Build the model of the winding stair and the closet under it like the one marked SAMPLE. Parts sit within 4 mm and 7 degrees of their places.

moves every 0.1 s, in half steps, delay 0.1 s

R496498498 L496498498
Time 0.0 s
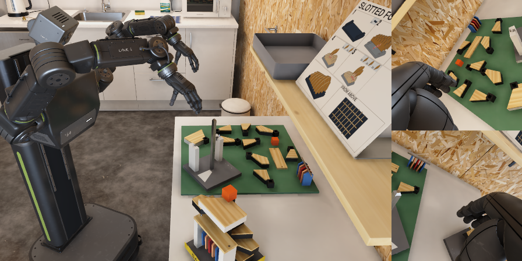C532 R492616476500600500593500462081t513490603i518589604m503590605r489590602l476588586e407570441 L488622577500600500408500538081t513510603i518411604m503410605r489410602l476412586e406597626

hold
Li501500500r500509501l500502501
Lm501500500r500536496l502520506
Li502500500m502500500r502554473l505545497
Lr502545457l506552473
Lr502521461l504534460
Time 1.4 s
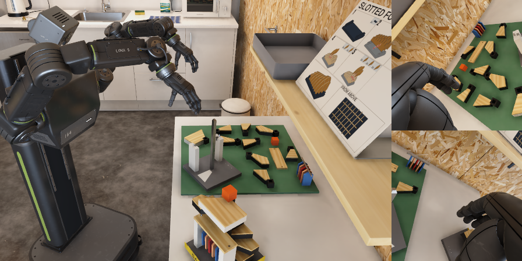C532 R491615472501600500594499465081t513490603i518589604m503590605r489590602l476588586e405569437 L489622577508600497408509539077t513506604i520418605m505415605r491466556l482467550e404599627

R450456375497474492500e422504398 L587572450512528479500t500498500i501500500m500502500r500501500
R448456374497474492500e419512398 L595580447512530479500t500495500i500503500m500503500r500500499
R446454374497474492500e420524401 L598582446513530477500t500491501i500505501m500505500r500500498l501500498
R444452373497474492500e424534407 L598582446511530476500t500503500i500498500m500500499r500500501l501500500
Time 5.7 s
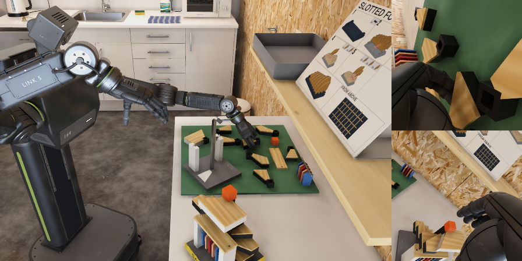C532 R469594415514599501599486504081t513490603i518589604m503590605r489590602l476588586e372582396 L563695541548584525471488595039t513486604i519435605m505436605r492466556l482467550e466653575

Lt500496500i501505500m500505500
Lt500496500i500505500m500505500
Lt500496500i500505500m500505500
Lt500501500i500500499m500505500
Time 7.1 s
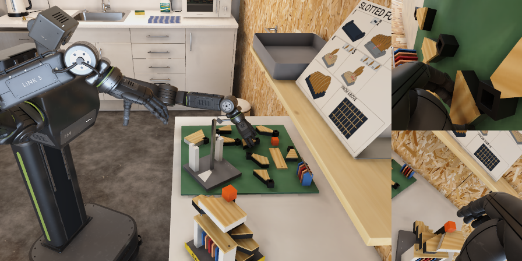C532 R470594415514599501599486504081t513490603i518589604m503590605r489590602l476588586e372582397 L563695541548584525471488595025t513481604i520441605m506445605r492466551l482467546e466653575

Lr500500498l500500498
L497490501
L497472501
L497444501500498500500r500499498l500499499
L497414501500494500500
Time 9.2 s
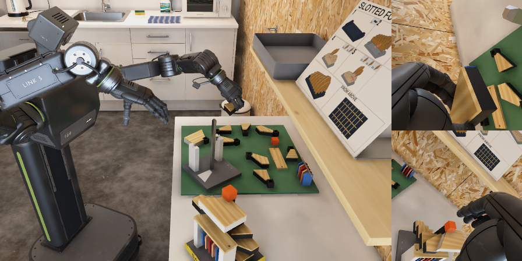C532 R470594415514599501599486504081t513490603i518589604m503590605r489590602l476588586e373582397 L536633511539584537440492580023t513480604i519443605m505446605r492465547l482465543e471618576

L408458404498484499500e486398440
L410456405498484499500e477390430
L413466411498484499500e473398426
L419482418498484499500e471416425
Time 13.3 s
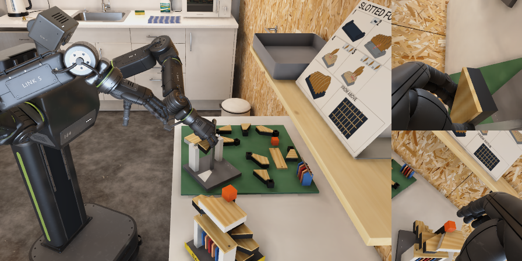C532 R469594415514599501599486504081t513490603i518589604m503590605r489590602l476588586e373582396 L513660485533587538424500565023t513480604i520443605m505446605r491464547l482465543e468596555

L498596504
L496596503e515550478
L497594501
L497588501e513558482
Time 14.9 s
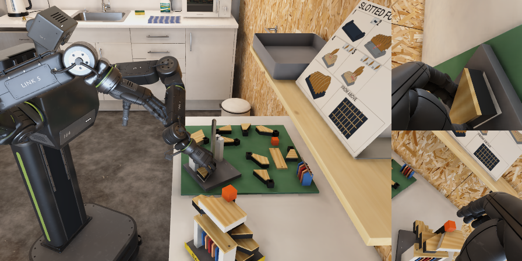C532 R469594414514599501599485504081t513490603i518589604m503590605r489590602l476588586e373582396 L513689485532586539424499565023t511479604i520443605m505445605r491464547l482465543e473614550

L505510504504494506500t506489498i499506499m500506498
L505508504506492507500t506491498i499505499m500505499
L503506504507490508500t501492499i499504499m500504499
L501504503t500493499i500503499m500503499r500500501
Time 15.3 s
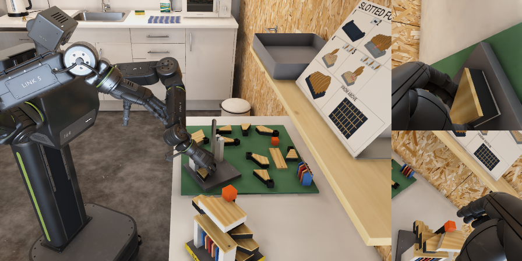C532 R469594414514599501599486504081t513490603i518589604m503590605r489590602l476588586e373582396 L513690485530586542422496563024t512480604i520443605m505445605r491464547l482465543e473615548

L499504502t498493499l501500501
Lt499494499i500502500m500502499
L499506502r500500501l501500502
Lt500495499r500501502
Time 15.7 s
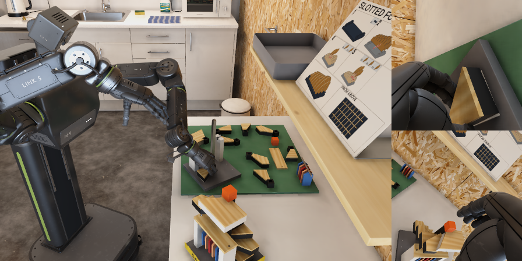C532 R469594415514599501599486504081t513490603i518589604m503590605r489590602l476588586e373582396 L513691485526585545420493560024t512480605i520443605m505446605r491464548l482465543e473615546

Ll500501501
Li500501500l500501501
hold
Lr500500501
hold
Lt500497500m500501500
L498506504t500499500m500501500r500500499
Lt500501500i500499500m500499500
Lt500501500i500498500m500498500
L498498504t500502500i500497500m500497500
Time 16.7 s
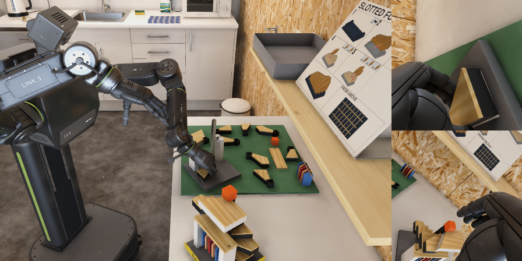C532 R469594415514599501599486504081t513490603i518589604m503590605r489590602l476588586e373582396 L513691485527585545420493560025t511482605i519444605m505446605r491465550l482466545e473616546

L499480502t500503500i500496501m500497500
L503458495i501495501
L508436477t501500500m500496500r500500501l500500501
L512428466r500500502e490468473
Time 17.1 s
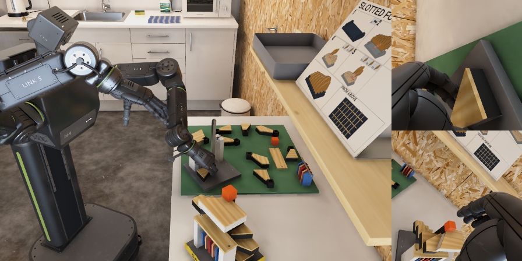C532 R470594415514599501599486504081t513490603i518589604m503590605r489590602l476588586e373582396 L513689485526586545420493560031t510485605i519440606m505442605r491465550l482466545e473615547

L511432461t502498500l500500502
L509446467r500500502l500500502
L505466480
Lr500500502
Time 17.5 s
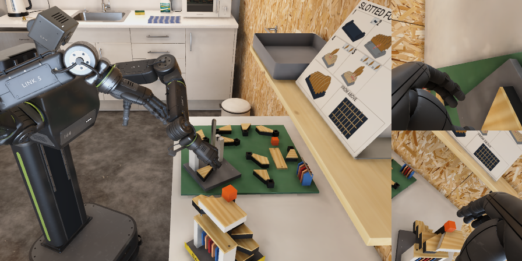C532 R469594414514599501599486504081t513490603i518589604m503590605r489590602l476588586e373582396 L515679479526585545420493560032t512484605i520438606m506439605r491465552l481466547e472610543

Ll501500501
L499498502r500500502
Ll501500501
L499498502t500501500i500499500m500498500l500500501
L499482502498502499500t500507500i500493500m500492500r500501501
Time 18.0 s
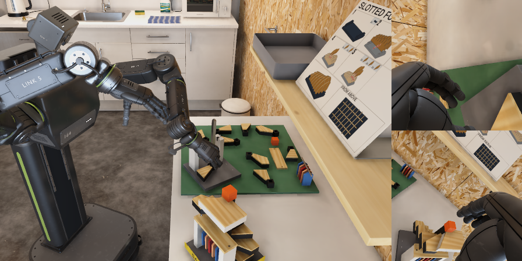C532 R469594415514599501599486504081t513490603i518589604m503590605r489590602l476588586e373582396 L516677478526585545420493560032t512483605i520438606m506439605r491465554l482466549e471609542

L499462502496506500500t500512500i500488500m500487500
L498428504492514498500t500516500i500484500m500484500
L497398505490520498500t500518500i500485500m500483500e493450548
L497376505488524497500i500488500e489442557
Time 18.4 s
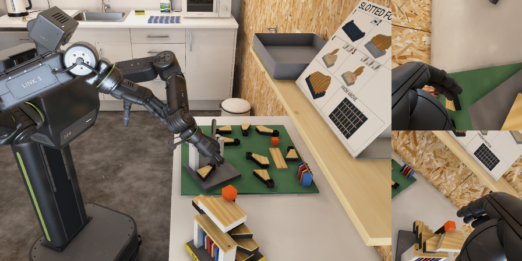C532 R469594414514599501599486504081t513490603i518589604m503590605r489590602l476588586e373582396 L516670478528586542423495564060t512496605i520424606m506424605r492466555l482466549e471607545

L497364505488526497500e485442557
L497362505487528499500e485450557
L498360508487528499500e483456556
L501364518485530500500e483466565
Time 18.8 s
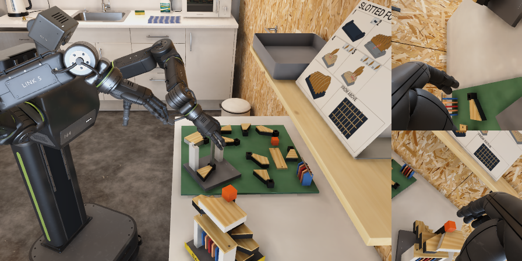C532 R469594415514599501599486504081t513490603i518589604m503590605r489590602l476588586e373582396 L516649478535588531433501575079t512507604i520415606m506415605r492466555l482466549e469597554

L505376531481534498500e485478579
L514410560478536496500
L524452586475538497500
L531500609475536497500
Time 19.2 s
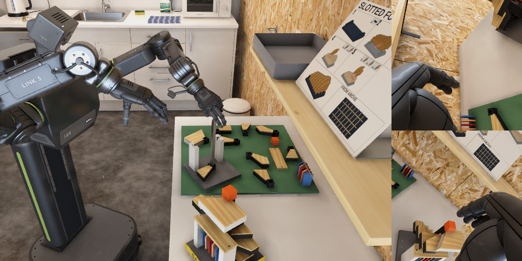C532 R469594414514599501599486504081t513490603i518589604m503590605r489590602l476588586e373582396 L517630483541590514449510585079t512507604i520415606m506415605r492466555l482466549e466593567

L535536620476534500500
L536556622480530500500
L536564622484528501500
L535564620489528504500e470568583
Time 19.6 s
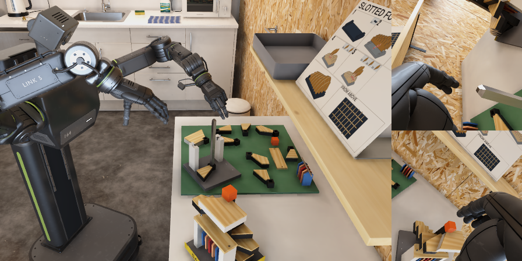C532 R470594415514599501599486504081t513490603i518589604m503590605r489590602l476588586e373582396 L523635501542590495466521592079t512507604i520415606m506415605r492466555l482466549e463604589

L536564618495528506500e472558564
L536564616503530508500e480548544
L536564616509530509500
L536566616514530509500
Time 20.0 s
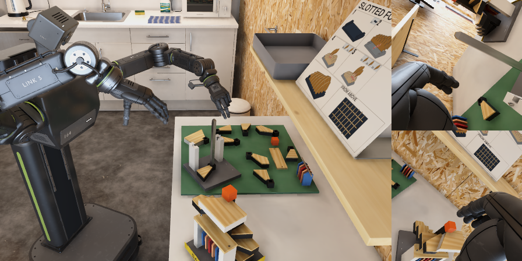C532 R469594415514599501599486504081t513490603i518589604m503590605r489590602l476588586e373582396 L528646520538592486480523595079t512507604i520415606m506415605r492466555l482466549e458614601

L534568611516530508500
L530580598518532508500
L525596580521532507500
L516612551521532507500
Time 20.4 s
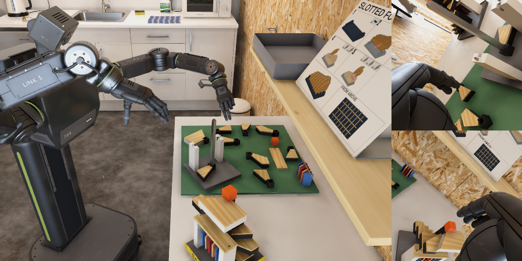C532 R470594415514599501599486504081t513490603i518589604m503590605r489590602l476588586e373582396 L534658538531594488496514599079t512507604i520415606m506415605r492466555l482466549e457620603

L509620528522530506500e529532461
L500606509518524504500e527524462
L497584501514518502500
R496498500 L497550501509510500500
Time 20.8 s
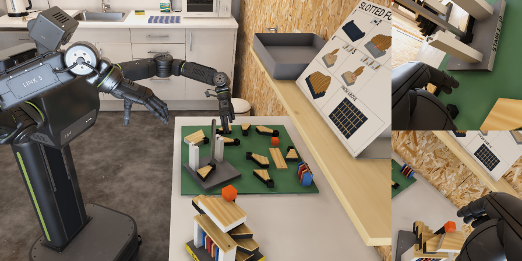C532 R470594415514599501599486504081t513490603i518589604m503590605r489590602l476588586e373582396 L535677544525597494511503599079t512507604i520415606m506415605r492466555l482466549e461626598

hold
hold
hold
hold
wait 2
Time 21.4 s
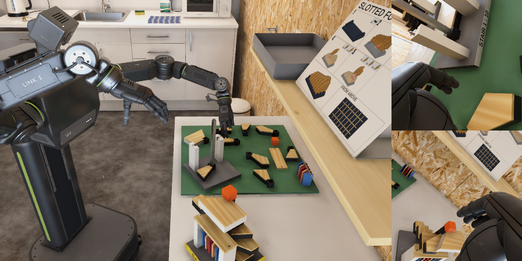C532 R469594415514599501599486504081t513490603i518589604m503590605r489590602l476588586e373582397 L535682544525597496515501599079t512507604i520415606m506415605r492466555l482466549e463627596

L497498496
hold
hold
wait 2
L496514500t500495500i500503500m500505500l501501501
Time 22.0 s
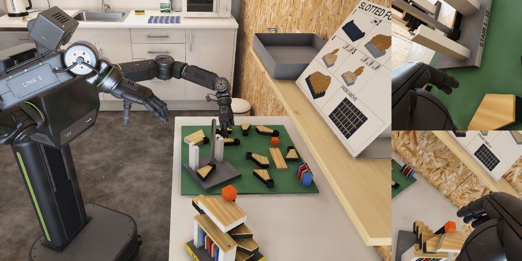C532 R469594415514599501599486504081t513490603i518589604m503590605r489590602l476588586e373582397 L535682543525597496514501599079t512507604i520415606m506415605r492466555l482466549e463627596

L494534499501502498500
L494552499t500495500i500503500m500505500
L496560500t500496500i500503500m500505500
L497556501t500495500i500503500m500505500
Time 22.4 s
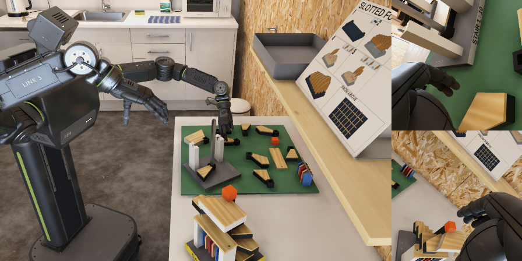C532 R469594415514599501599486504081t513490603i518589604m503590605r489590602l476588586e373582397 L535687543526597496515500599069t512501605i520419606m506420605r492466555l482467550e463629596

L497546501i500503500m500505500
L497528501t500496500i500503500m500505500
Lt500495500i500503500m500505500
Lm500505500
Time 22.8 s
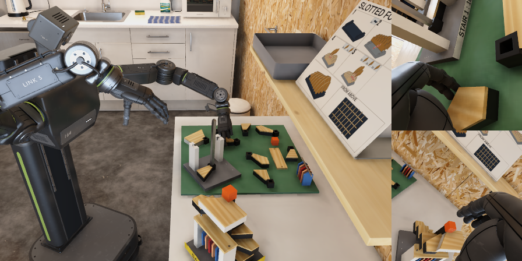C532 R470594415514599501599486504081t513490603i518589604m503590605r489590602l476588586e373582397 L535695543526597496515500599059t512496605i520423606m505427605r492466555l482467550e463633595

Lt500496500i500503500m500505500
Lt500496500m500505500
Lt500496500i500503500m500505500
Lt500496500i500503500m500505500
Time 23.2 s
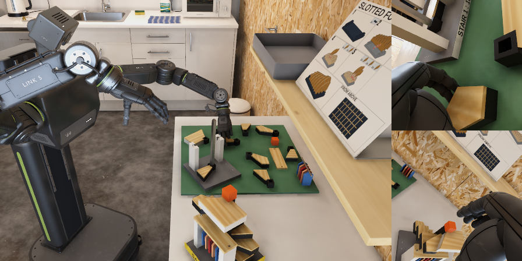C532 R469594415514599501599486504081t513490603i518589604m503590605r489590602l476588586e373582397 L535695543526596496515500599050t512491605i519426606m505433605r492466555l482467550e463633594

Lt500496500m500505500
Lt500496500i500503500m500505500
Lt500496500i500503500m500505500
Lt500496500i500503500m500505500
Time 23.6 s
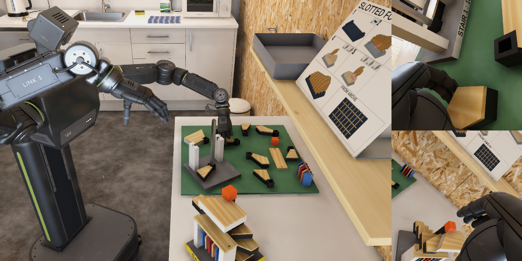C532 R469594415514599501599486504081t513490603i518589604m503590605r489590602l476588586e373582397 L535695543526596496515500599040t512487605i519429606m505439605r492466555l482467550e463633594

Lt500499500i500503500m500501500
Lt500501500i500504500
Li500505500
Li500505500
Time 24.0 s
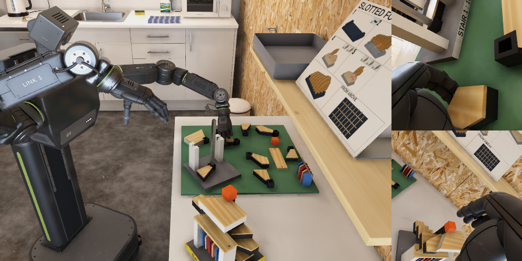C532 R469594415514599501599486504081t513490603i518589604m503590605r489590602l476588586e373582397 L535695543526596496515500599038t512487605i519433606m505440606r492466555l482467550e463633594

Li500506500
Li500507500
Lt500498500i500502500m500501500
Lt501490499i500503499m500504499r500500499l500500499
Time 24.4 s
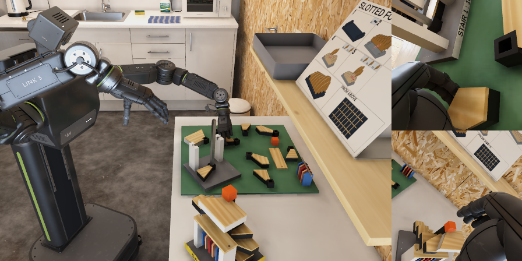C532 R469594415514599501599486504081t513490603i518589604m503590605r489590602l476588586e373582397 L535695543526596496515500599036t512488605i520439606m505440606r492466555l482467550e463633594

Lt501484497i500505498m500507498r500500497l500500498
Lt502482497i499507498m500507498
Lt501484497i499508498m499507497l501500498
L498488499t501483497i499510498m499509497r500500498l501500498
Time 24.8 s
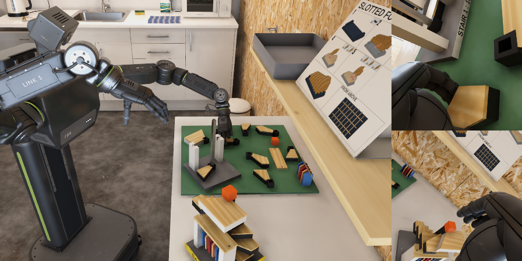C532 R470594415514599501599486504081t513490603i518589604m503590605r489590602l476588586e373582397 L535695543526596496515500599032t513485604i520438605m506441605r492466553l482467548e463633594

L498470499i499511498r500500498
L498440499500494500500t501482496r500500498l500500498
L498408499500484500500r500500498l500500498e493456519
L496384498500472500500t502481496r500500498e483446527
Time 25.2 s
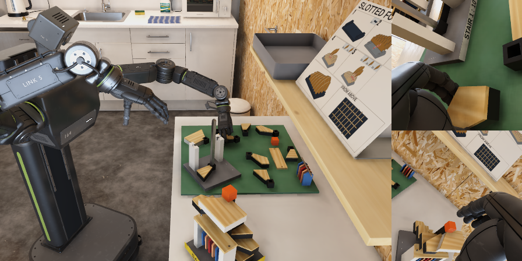C532 R470594415514599501599486504081t513490603i518589604m503590605r489590602l476588586e373582397 L535690543526597496514500599032t512485605i520439605m505442605r492467551l482467546e463632595

L496366498500462500500t502480496r500500498l500499498e482436529
L496360498500456500500t502478495i499511498m500510497r500499498
L496356498500452500500
L497356496500452500500i499512497l500499499
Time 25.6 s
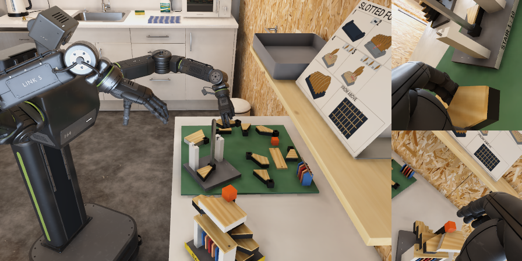C532 R469594415514599501599486504081t513490603i518589604m503590605r489590602l476588586e373582396 L535669543526596502493500600032t512485605i520439606m505442605r492466548l482466544e460622600

L495358496500452500500r500499499
L493364486500452500500
L490376473500450500500e498444486
L484394453500450500500e503442475
